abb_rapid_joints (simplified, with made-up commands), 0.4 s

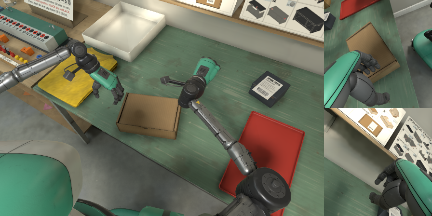R joints 65 46 -66 97 -4 -65 80, 686 -243 203, 61 -19 -77, 73 -23 64, 11, tips 15 27 124, 16 63 125, 7 43 74, -10 41 66, -21 39 60. L joints 95 38 -90 79 112 -78 -50, 516 124 158, -12 22 -97, 2 98 22, 60, tips 15 -9 124, 21 -84 126, 3 -85 126, -12 -85 121, -27 -87 109. Torso joints 261. Base. Camera 74 -237 838, 53 17 -83, 21 -98 -6
T_ROB_R: MoveAbsJ [65.3,46.1,-65.7,97.1,-4.2,-64.9,80.0], v10, fine, tool0;
T_ROB_R: g_MoveTo 10.7;
T_ROB_R: Set_thumb [15.2,27.4,124.2];
T_ROB_R: Set_index [15.7,62.9,125.1];
T_ROB_R: Set_middle [6.8,43.4,73.9];
T_ROB_R: Set_ring [-10.0,40.6,65.8];
T_ROB_R: Set_little [-20.9,39.2,59.6];
T_ROB_L: MoveAbsJ [94.6,37.8,-89.8,79.1,111.7,-78.2,-49.7], v10, fine, tool0;
T_ROB_L: g_MoveTo 59.9;
T_ROB_L: Set_thumb [15.0,-9.4,124.5];
T_ROB_L: Set_index [20.6,-84.0,125.9];
T_ROB_L: Set_middle [3.5,-84.6,125.7];
T_ROB_L: Set_ring [-12.3,-84.5,121.5];
T_ROB_L: Set_little [-27.3,-86.9,109.4];
Set_torso [261.4];
Set_base [0.0,0.0,0.0];

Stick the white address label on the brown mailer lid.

T_ROB_R: MoveAbsJ [65.2,45.7,-65.8,96.5,-4.6,-64.6,80.3], v20, fine, tool0;
T_ROB_R: g_MoveTo 12.8;
T_ROB_R: Set_thumb [15.2,26.8,124.9];
T_ROB_R: Set_index [15.0,66.2,125.5];
T_ROB_R: Set_middle [7.0,43.4,74.2];
T_ROB_R: Set_ring [-10.1,41.0,66.0];
T_ROB_R: Set_little [-21.1,39.2,59.6];
T_ROB_L: MoveAbsJ [94.5,37.5,-89.8,78.4,111.8,-78.3,-50.1], v20, fine, tool0;
T_ROB_L: Set_thumb [15.0,-9.6,124.5];
T_ROB_L: Set_index [20.6,-84.2,125.9];
T_ROB_L: Set_middle [3.5,-84.8,125.8];
T_ROB_L: Set_little [-27.2,-86.1,109.4];
Set_base [2.4,1.2,-0.6];
